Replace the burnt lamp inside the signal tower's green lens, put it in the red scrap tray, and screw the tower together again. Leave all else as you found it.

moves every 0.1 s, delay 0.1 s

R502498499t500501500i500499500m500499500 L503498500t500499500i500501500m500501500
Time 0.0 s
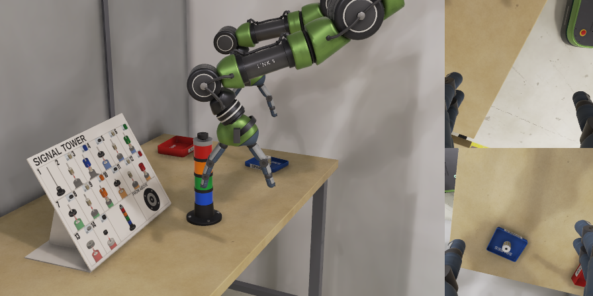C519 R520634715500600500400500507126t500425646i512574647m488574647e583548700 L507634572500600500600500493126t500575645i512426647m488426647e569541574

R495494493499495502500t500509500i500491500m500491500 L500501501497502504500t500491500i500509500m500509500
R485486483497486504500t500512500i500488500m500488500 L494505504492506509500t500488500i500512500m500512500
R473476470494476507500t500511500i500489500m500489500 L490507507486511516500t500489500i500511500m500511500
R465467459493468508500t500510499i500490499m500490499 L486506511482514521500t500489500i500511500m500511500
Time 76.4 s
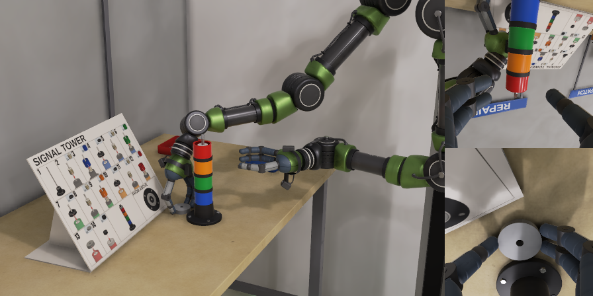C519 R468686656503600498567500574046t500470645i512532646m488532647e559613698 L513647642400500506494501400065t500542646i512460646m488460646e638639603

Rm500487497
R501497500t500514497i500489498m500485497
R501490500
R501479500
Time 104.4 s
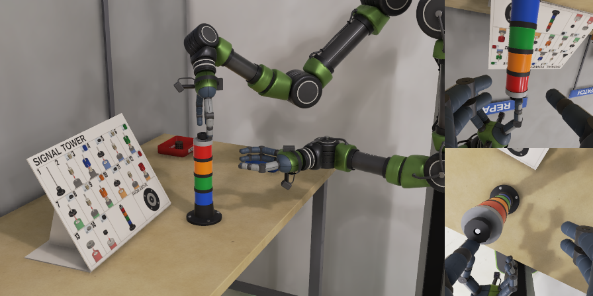C519 R486627654501600500483500599101t500440645i512558647m488558647e556610697 L514647642400500506494501400065t500542646i512460646m488460646e638639603

R498500461500487501500
R506499466500488501500t500501500
R507498480
hold
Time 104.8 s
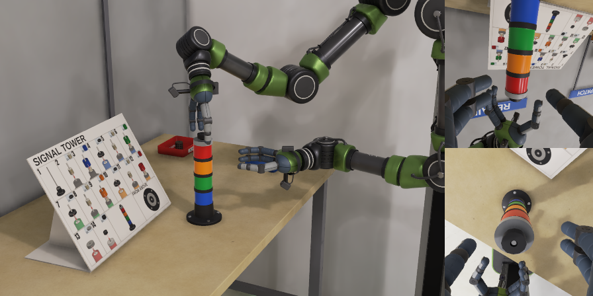C519 R485627643500600501471499596101t500440645i512558647m488558647e554606691 L513647641400500506494501400065t500542646i512460646m488460646e638639603

R502499500499499500500
hold
hold
hold
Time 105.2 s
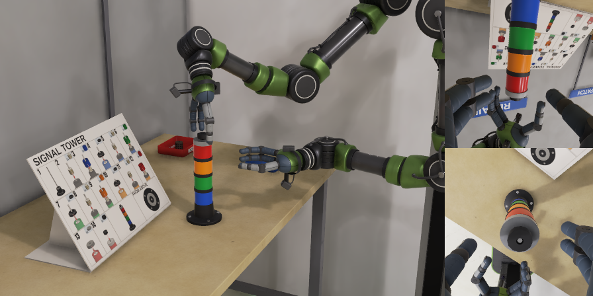C519 R486627643500600500470500596101t500440645i512558647m488558647e554606691 L513647642400500506494501400065t500542646i512460646m488460646e638639603

R501499500
Rt500511500i500491500m500491500
Rt500528500i500481501m500481501
Ri500481501m500481501
Rt500522500i500482500m500482500
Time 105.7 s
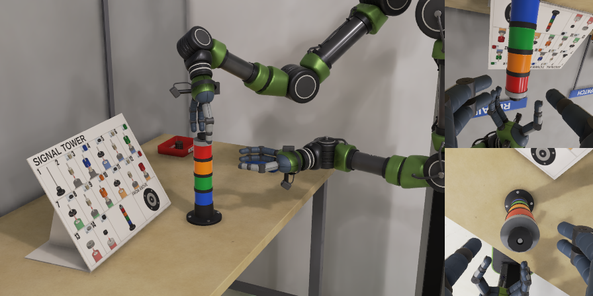C519 R486627643500600500470500596072t500457646i512546647m488546647e554606691 L514647642400500506494501400065t500542646i512460646m488460646e638639603

Rt500514500i500484500m500484500
Ri500485499m500485499
Ri500489499m500489499
hold
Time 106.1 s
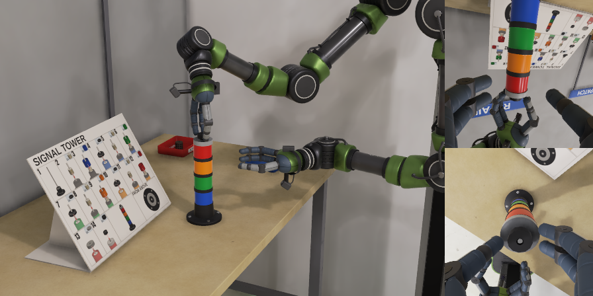C519 R486627643500600500470500596036t500475646i512527647m488527647e554606691 L513647642400500506494501400065t500542646i512460646m488460646e638639603

Rm500497500
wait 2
Rt500505500i500495500m500495500
hold
Rt500505500i500495500m500495500
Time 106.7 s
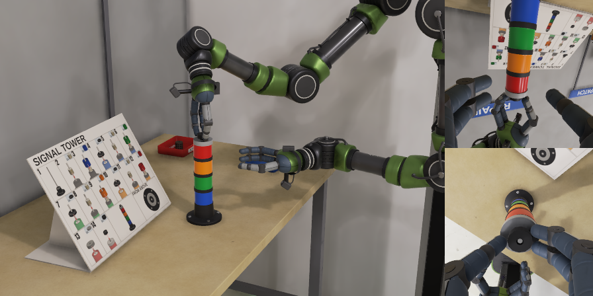C519 R486627643500600500470500596025t500479646i512520647m488520647e554606691 L513647642400500506494501400065t500542646i512460646m488460646e638639603

Ri500495500m500495500
Rt500508497i500494498m500494498
Rt500524488i500482492m500482492
Rt500537477i500471485m500471485
Rt500539474i500469484m500469484
R501498501500508500500i500469484m500469484
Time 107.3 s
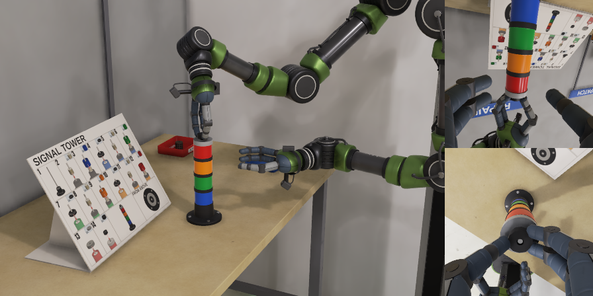C519 R486628643500600500470500596017t500483644i512517646m488517646e554606691 L513647641400500506494501400065t500542646i512460646m488460646e638639603

R501498501500523500500
R501498501500537500500t500537476
R501498501500545500500
R502498501500548500500
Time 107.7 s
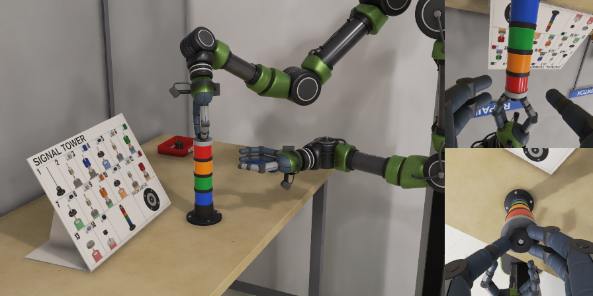C519 R485628643500600501496499600017t500483644i512517646m488517646e557609692 L513647641400500506494501400065t500542646i512460646m488460646e638639603

R502498501499550501500
R502498501499550501500
R503498501499550501500
R503498501500542500500
